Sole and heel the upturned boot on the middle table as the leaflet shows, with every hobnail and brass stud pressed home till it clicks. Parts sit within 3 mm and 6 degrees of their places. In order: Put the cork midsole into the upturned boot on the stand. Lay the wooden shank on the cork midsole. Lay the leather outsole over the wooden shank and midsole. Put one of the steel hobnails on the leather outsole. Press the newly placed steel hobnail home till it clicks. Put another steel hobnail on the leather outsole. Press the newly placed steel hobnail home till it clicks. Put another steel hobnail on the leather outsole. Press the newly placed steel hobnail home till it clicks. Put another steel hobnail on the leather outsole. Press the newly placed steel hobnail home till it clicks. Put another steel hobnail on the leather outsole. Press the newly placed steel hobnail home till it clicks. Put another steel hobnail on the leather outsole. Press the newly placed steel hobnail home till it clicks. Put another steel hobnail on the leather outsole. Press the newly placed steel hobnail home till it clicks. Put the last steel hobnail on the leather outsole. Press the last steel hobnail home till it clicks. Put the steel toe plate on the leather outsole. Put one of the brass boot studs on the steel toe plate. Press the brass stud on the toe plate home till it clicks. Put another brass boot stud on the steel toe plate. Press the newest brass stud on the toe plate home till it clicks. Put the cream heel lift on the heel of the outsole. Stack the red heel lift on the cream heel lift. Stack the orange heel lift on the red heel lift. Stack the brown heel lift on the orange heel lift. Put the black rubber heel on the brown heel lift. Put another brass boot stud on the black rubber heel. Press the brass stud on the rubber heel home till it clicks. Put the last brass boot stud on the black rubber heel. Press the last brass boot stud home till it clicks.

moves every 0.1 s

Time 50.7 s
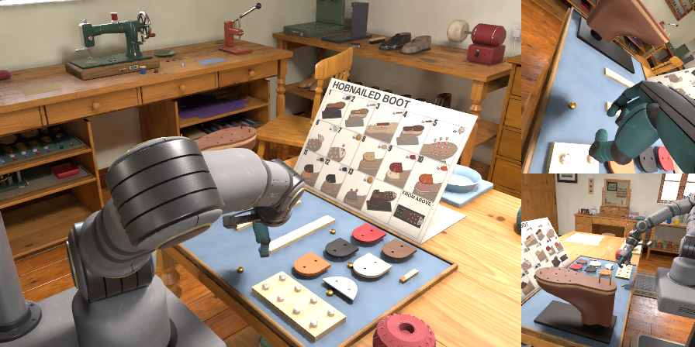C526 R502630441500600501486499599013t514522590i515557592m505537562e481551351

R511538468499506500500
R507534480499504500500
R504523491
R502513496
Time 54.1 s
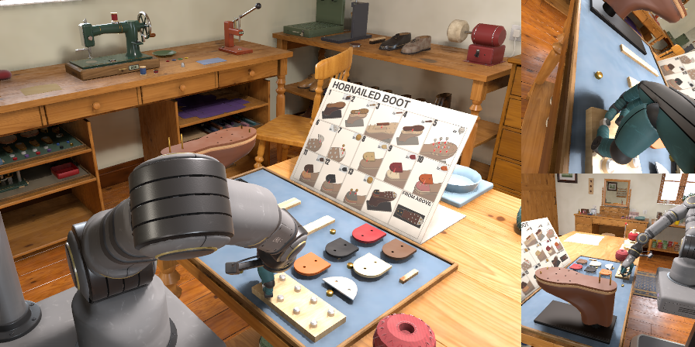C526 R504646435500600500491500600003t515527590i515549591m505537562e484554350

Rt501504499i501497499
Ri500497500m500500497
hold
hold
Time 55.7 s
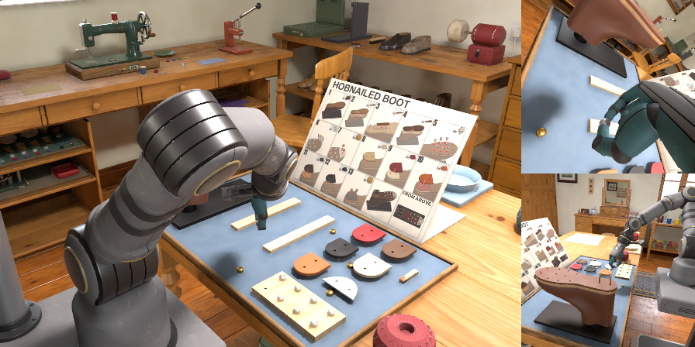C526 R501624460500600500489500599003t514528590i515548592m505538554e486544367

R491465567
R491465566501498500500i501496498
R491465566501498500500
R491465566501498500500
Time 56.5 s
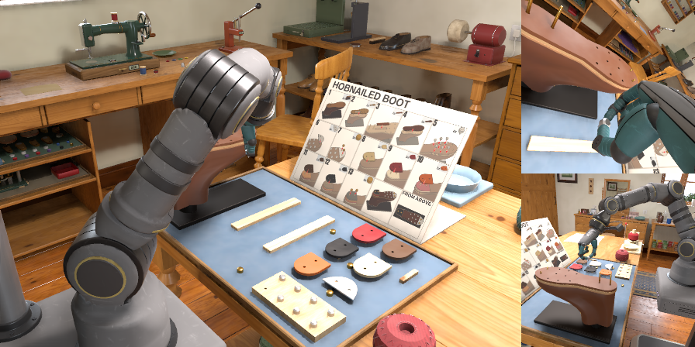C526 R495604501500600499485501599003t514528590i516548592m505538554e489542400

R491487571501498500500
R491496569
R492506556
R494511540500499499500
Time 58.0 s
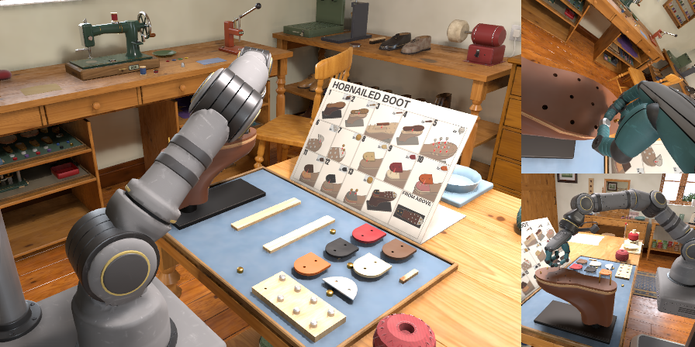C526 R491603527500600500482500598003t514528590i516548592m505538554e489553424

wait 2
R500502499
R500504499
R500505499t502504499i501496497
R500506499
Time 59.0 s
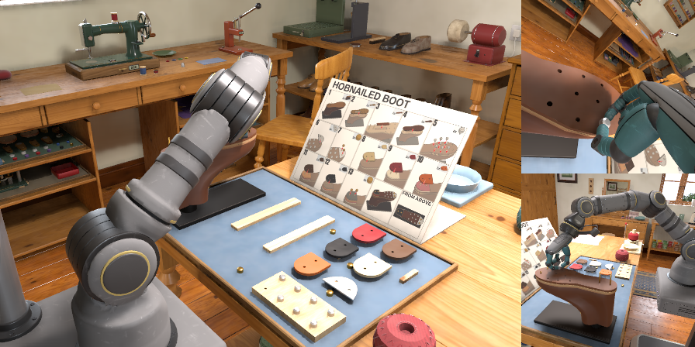C526 R490606527500600500482500598003t515527591i516548591m505538554e490554424

Rt500499500i500501500
Rt500498500i500502500
Rt500497500i500502500
Rt500495501i500504500
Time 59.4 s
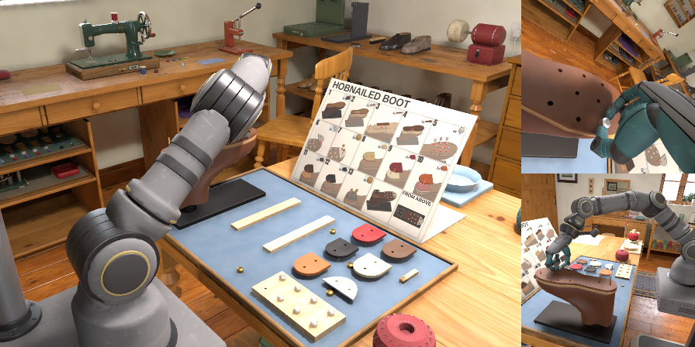C526 R490606527500600500482500598007t515525591i516551592m505538554e490554424

Rt500497500i500504500m500500502
Rt500500499i499503500m500499504
Ri499502500m500499506
Rm500499506
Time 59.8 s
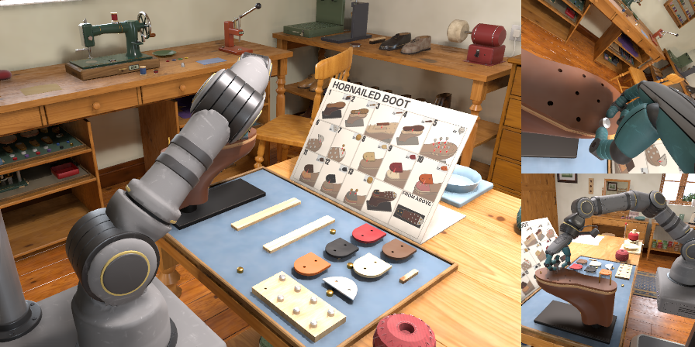C526 R490606527500600500482500598009t515524590i515554592m505537559e490554424

hold
hold
R501494499m500500501
R501490499t500502500i500497500m500500501
R501489499t500505500i501495500
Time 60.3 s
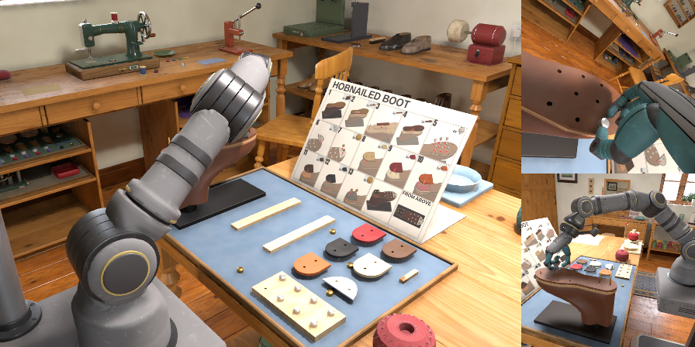C526 R490605527500600500482500598008t515524590i515554592m505536562e490553424

hold
Ri501495500
Ri500495500
Ri500495500
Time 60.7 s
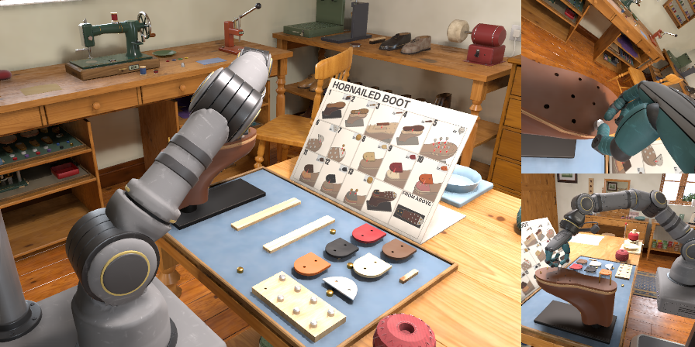C526 R490603527500600500482500598001t515529590i516548592m505536562e489553424

Rt499502500i500495500
Rt500503500i501495499
Rt500504500
Rt500504500
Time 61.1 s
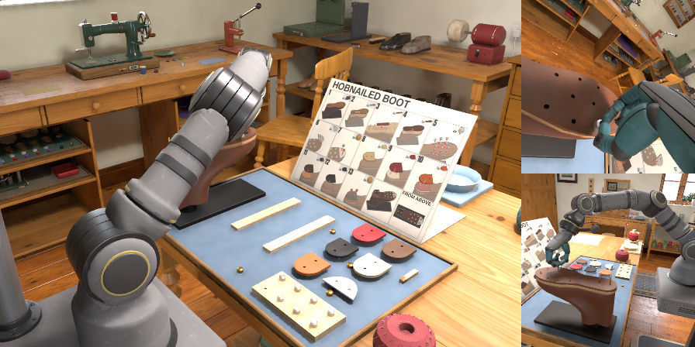C526 R490603527500600500482500598000t515531590i516543591m505536562e489553424

Rt500504500i500499500
R501502499t500504500
R501504499t500500499
R501507499t500502498i500497498m500500498
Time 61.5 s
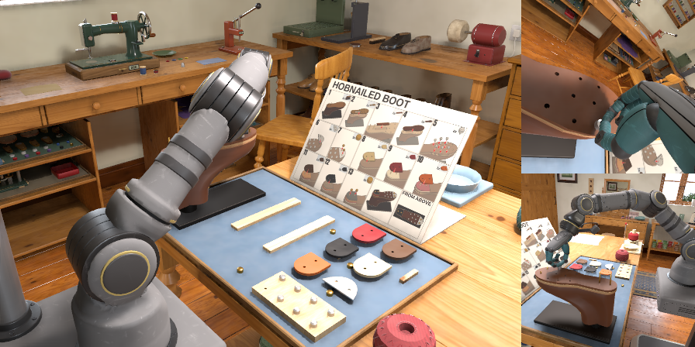C526 R490604527500600500482500598000t514533591i516543592m505536562e489553424

R501508499
R501510499t501504498i501496498m500500497
R501511499m500500497
R501511499
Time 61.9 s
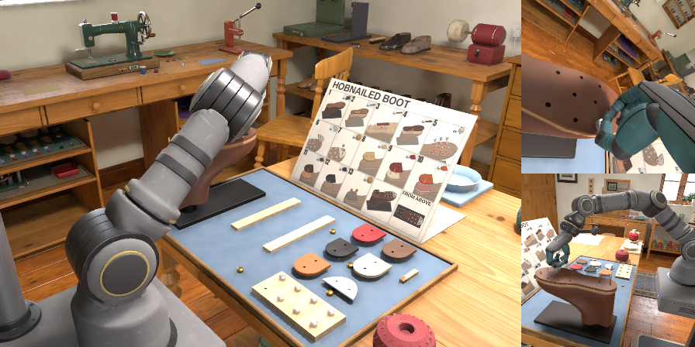C526 R491605527500600500482500598000t515533589i517542590m505536559e490553424

Rm500500497
R500510499
Rm500500497
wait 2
R500499499
R501489497500500500500m500501499
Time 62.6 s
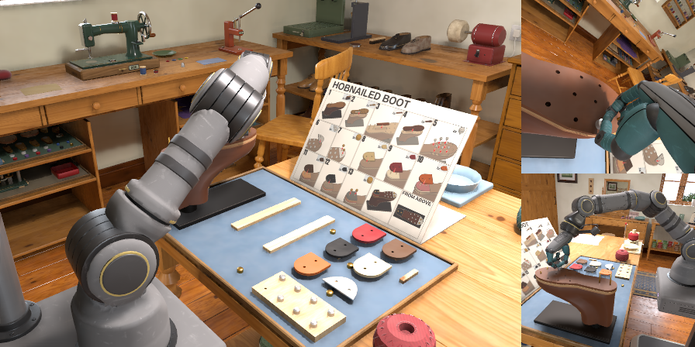C526 R491605527500600500483500598000t515534589i517542590m505536555e490553424

R505484483t500500501i499501501m500501501e503489482
R509481466501501500500t500493502i499509501m500500505e504481466
R514487448500502500500t500488501i498515501m500500505e504475451
R516496437i498513501
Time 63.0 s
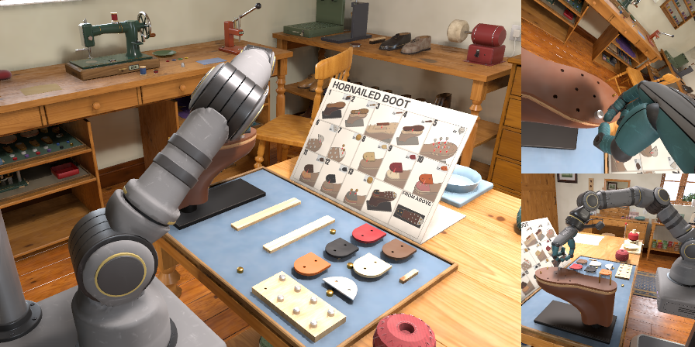C526 R493600520500600501483499599002t515528591i516550591m505537558e491549416

R517508433499502500500m500500504
R517518431
R516526432499502500500
R516531433
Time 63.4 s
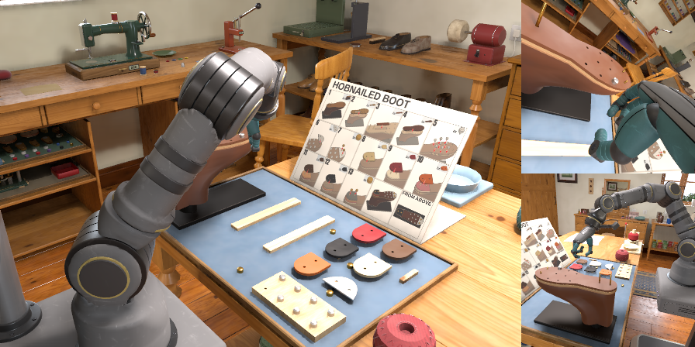C526 R498604500501600501485499599013t515522591i514557592m505537562e490542398

R516533434499502501500
R516534435499502501500
R516534435
R515534435499502500500
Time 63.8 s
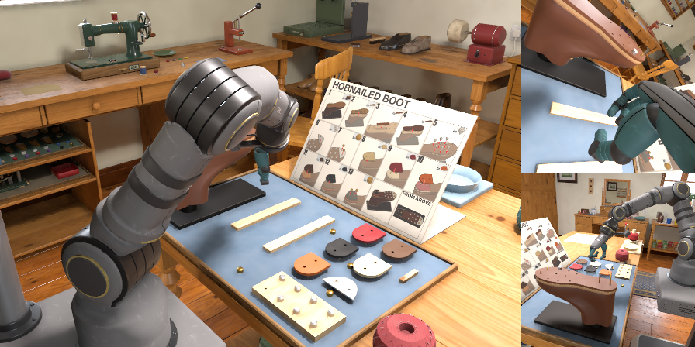C526 R503614480500600500487500599013t515522591i514557592m505537562e489541383

R515534435
R515534435500502500500
R515534435
R515534436500502500500
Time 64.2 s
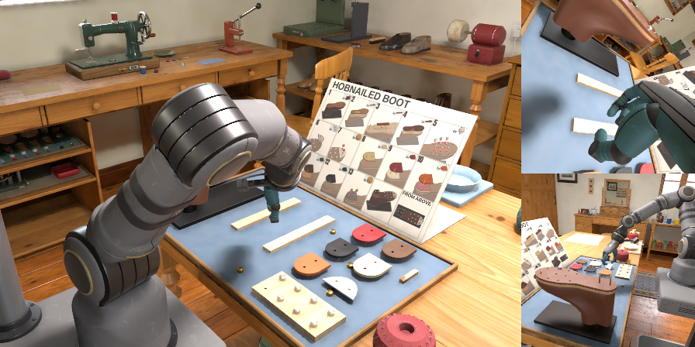C526 R507624460501600501489499599013t515522591i514557592m505537562e488545368

R514535441
R512536449
R509535463
R506532477
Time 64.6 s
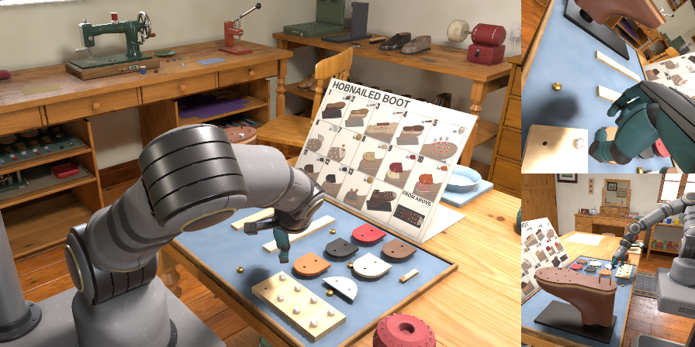C526 R511635444501600501490499600013t515522591i514557592m505537562e486550356

R503523489
hold
hold
hold
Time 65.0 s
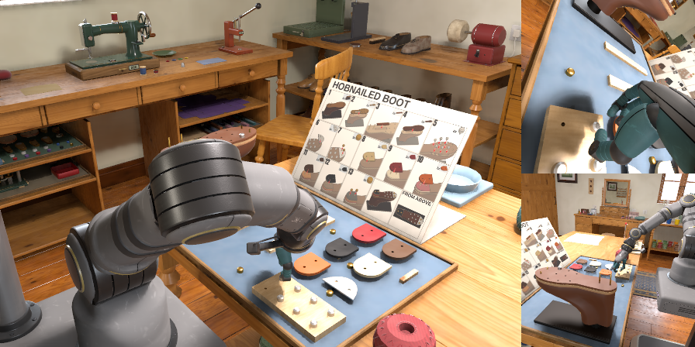C526 R512641441501600501490500600013t515522591i514557592m505537562e488553355

hold
hold
hold
hold
R500500501
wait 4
R501506501
R501512501
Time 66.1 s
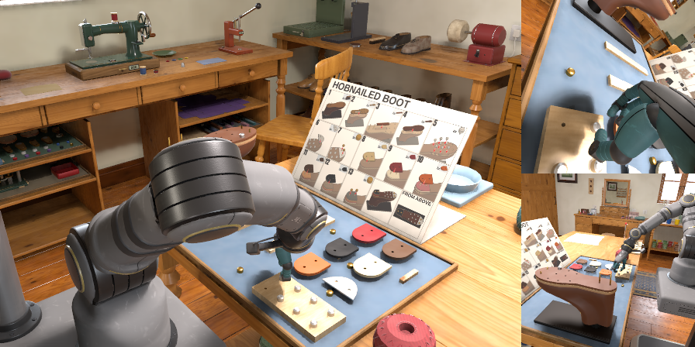C526 R512641441501600500490500600013t515522591i514557592m505537562e488552356

R501516501
R500516500
R500512500
hold
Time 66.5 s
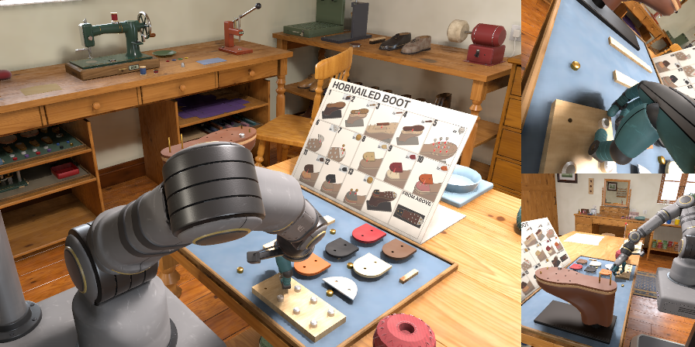C526 R512646441501600500490500600013t515522591i514557592m505537562e491554357

hold
Rt500503500i500498501
Rt500505500i500496501
hold
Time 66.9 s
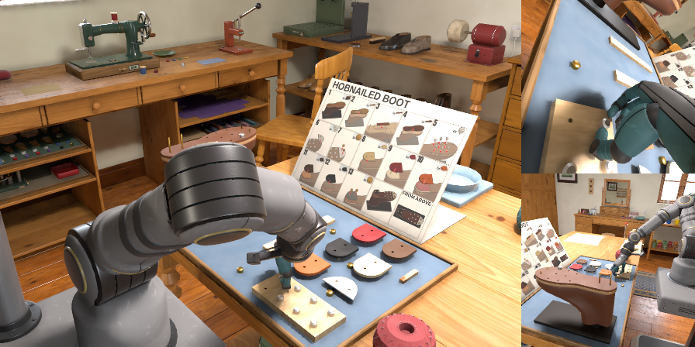C526 R512646442501600501491500600009t515524590i515555591m505537562e491554357

Ri500496501
R500502499i500496501
Ri500496501
Rt500497500i501496501
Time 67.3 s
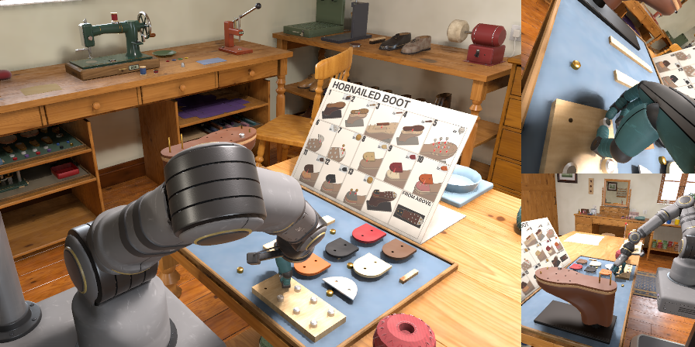C526 R512646441501600501490500600005t515526590i515551591m505537562e491554357

Ri501496501
Ri501496500
Ri500496501
Ri500496501
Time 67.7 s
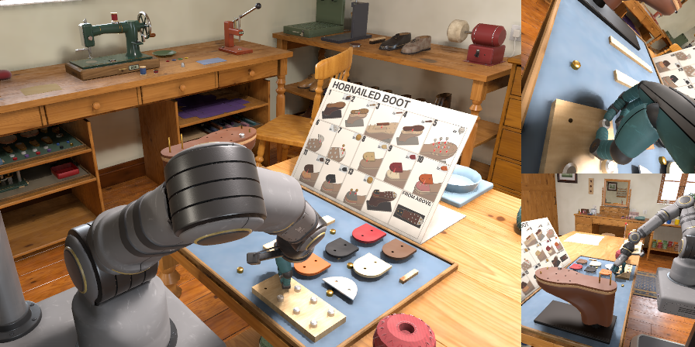C526 R512646442501600501490500600006t514523590i516547591m505537562e491554357

Rt500501500i499500500
Rt500504499i500498499m500500498
Rm500500497
Rt500504499
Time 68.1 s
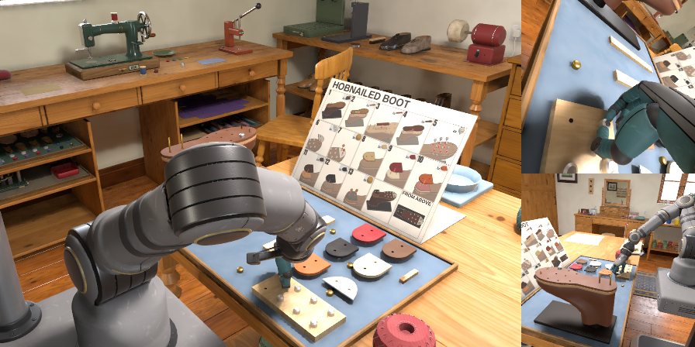C526 R512646441501600500490500600003t514526590i516547591m506537560e491554357

Ri500497499m500500497
Rm500500497
hold
hold
R500498500m500500497
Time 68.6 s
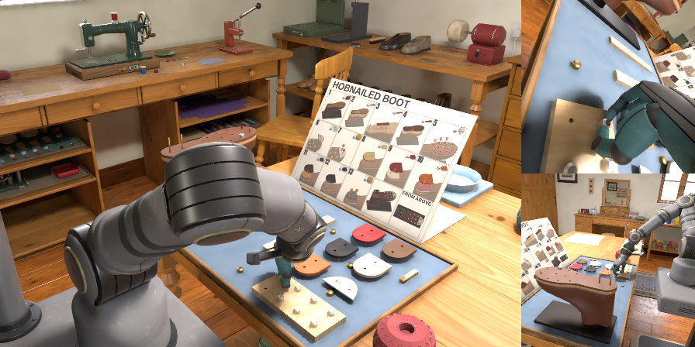C526 R512646441501600501490500600003t514526590i516547591m506537557e491554357

R500493500
R500484501
R499475503
R496468513
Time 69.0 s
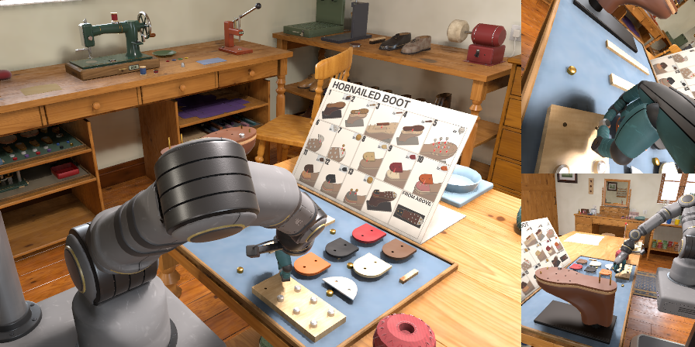C526 R512641442501600500490500600003t514526590i515547591m506537554e489553356

R492464526
R488463541
R484463552
R482463559
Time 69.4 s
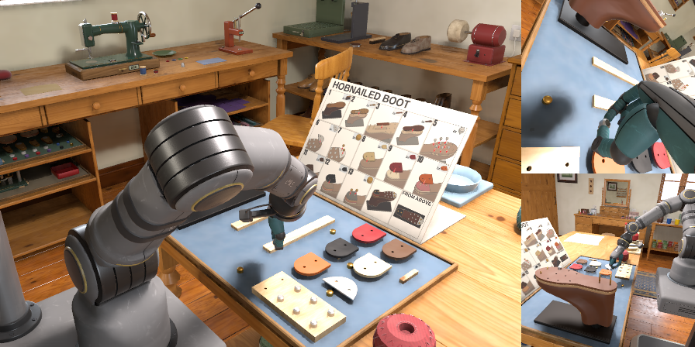C526 R508630453501600500490500600003t514526590i515547591m506537554e487547362

R481463562i501496498m500501500
R481463562
R480463562
R480463562
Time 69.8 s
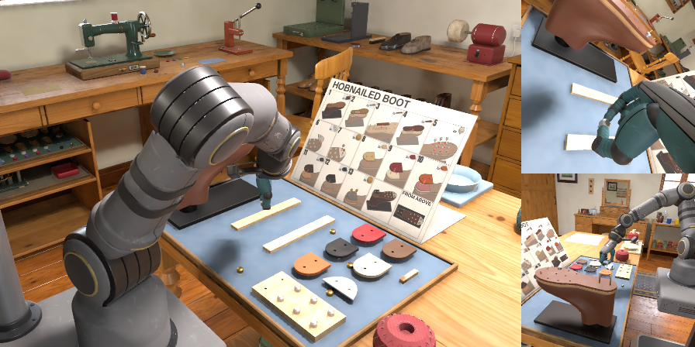C526 R502619472501600499490501600003t514526590i516547591m506538554e487541376

R480463562
R481463562e497494545
R480463562e498497545
R480465563
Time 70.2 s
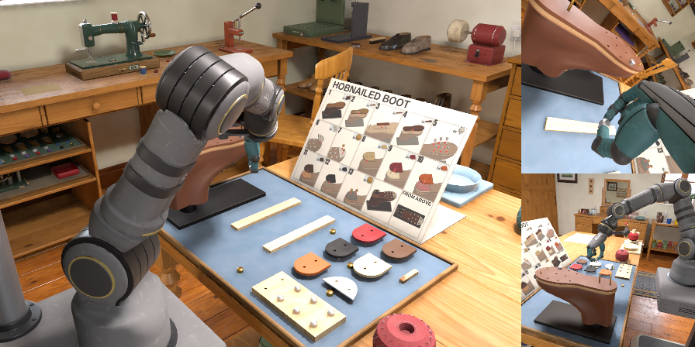C526 R496608491500600500490501600003t514526590i516547591m506538554e486539390

R480469564
R479475566
R478482568500501500500
R478490570
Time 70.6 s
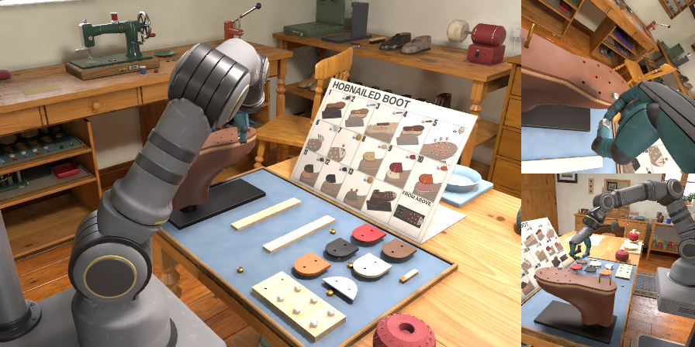C526 R490601510500600499491501600003t514526590i516547591m506538554e486541406

R478497570
R478502570
R479504566
R482508554
